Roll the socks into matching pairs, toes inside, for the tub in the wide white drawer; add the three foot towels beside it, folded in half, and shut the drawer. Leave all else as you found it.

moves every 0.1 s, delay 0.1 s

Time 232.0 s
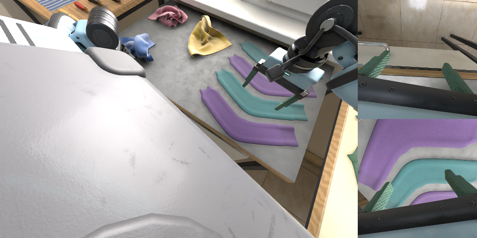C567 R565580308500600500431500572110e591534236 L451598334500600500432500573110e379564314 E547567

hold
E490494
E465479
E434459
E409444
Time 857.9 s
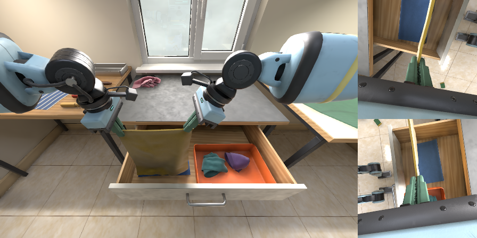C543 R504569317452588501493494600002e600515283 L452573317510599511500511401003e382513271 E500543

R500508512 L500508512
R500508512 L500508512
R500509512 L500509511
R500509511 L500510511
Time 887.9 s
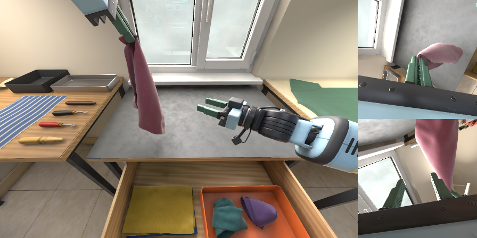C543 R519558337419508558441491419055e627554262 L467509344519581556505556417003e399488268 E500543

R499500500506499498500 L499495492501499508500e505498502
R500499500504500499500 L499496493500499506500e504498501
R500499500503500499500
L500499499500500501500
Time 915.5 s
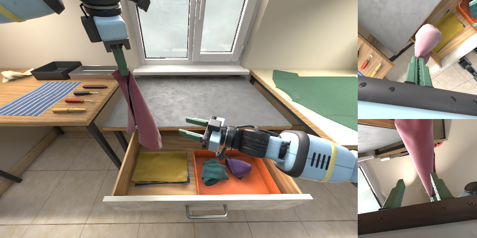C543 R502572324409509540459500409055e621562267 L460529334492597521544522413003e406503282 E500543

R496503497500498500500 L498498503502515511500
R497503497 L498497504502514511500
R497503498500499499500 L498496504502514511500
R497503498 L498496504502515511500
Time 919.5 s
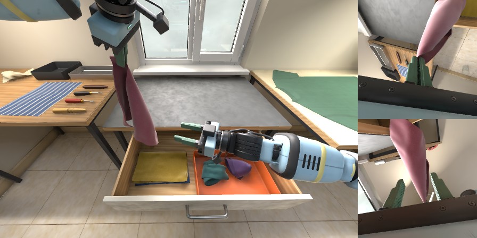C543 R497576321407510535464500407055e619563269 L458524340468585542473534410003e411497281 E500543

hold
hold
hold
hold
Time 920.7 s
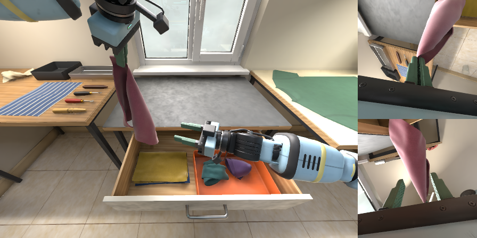C543 R497576321407510535464500407055e619563269 L458524340468585542473534410003e411497281 E500543

hold
hold
hold
hold
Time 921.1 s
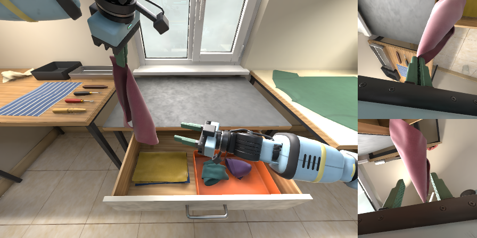C543 R497576321407510535464500407055e619563269 L458524340468585542473534410003e411497281 E500543

hold
hold
hold
hold
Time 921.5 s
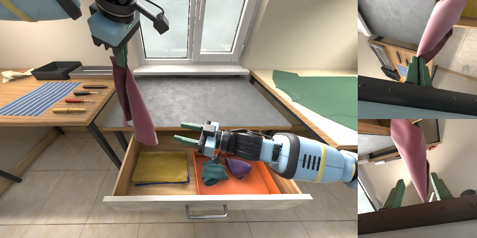C543 R497576321407510535464500407055e619563269 L458524340468585542473534410003e411497281 E500543

hold
hold
hold
hold
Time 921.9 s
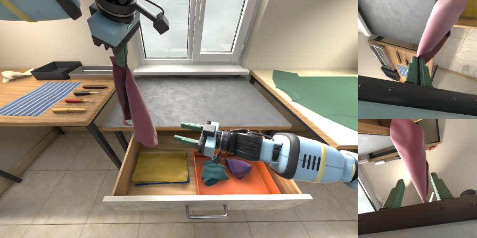C543 R497576321407510535464500407055e619563269 L458524340468585542473534410003e411497281 E500543

hold
R496501497499501497500
R491501494498502494495
R486501491496502491500
R483502489495503489495
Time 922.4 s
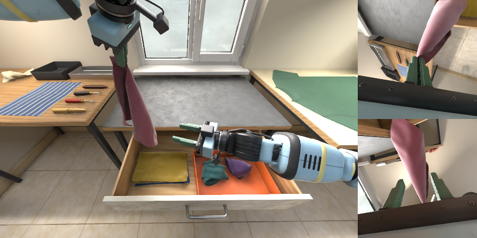C543 R495576319408514537463500407050e618561270 L458524340468585542473534410003e411497281 E500543

R479502488494504487500
R478502489493504485495
R477502492493504485500e470469528
R477502496494505486500e467473526
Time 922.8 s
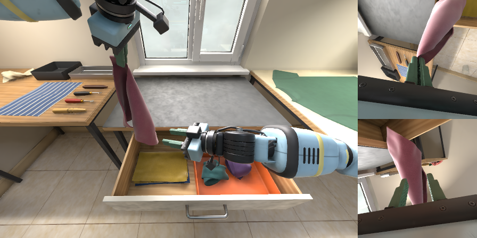C543 R487577315415534539458499409040e610554279 L458524340468585542473534410003e411497281 E500543

R478500501499508493500e469499518
R477498504505511502500e471525511
R476496506507513507500
R475494507507514508497
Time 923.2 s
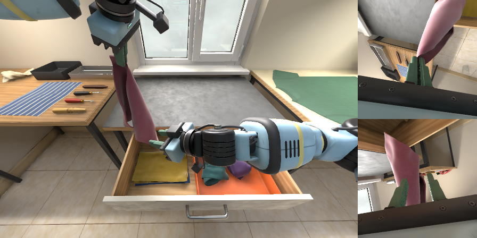C543 R477577314424543548448502415040e596552287 L458524340468585542473534410003e411497281 E500543

R475494507507514508500
R475495507508514508500
R475495507508514508500
R476495507507514508500e458523497
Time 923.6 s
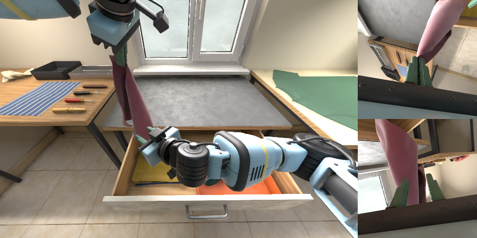C543 R466574317432529567431503428037e580567289 L458524339468585542473534410003e411497281 E500543

R477495506507513507500e460517497
R479496504506511506497e464514496
R484498503505508505500e472511495
R489498503504506504500
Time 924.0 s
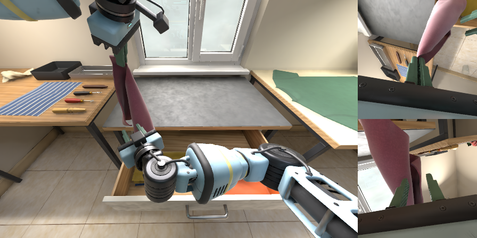C543 R456572320444515581418501443036e562575288 L458524340468585542473534410003e411497281 E500543

R494499501
hold
hold
hold
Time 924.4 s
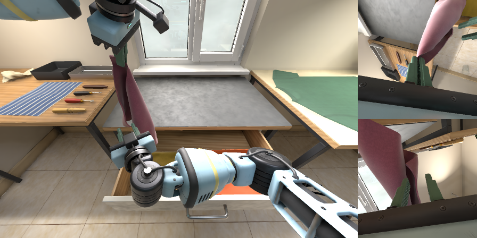C543 R453572321448510585415500447034e557577287 L458524340468585542473534410003e411497281 E500543

hold
hold
hold
hold
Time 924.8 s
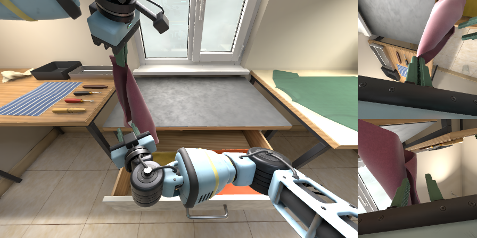C543 R453572321447510584415500447034e557577287 L458524340468585542473534410003e411497281 E500543

hold
hold
hold
hold
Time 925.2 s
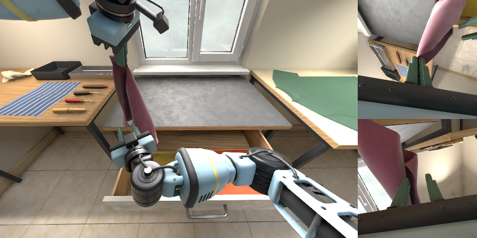C543 R453572321447510584415500447034e557577287 L458524340468585542473534410003e411497281 E500543

hold
hold
hold
hold
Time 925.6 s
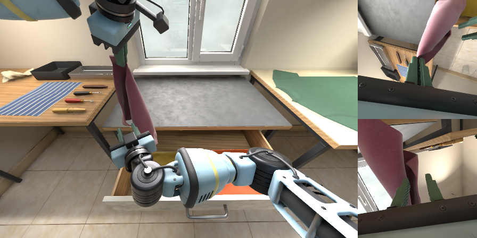C543 R453572321447510584415500447034e557577287 L458524340468585542473534410003e411497281 E500543

hold
hold
hold
R498503507500500500495
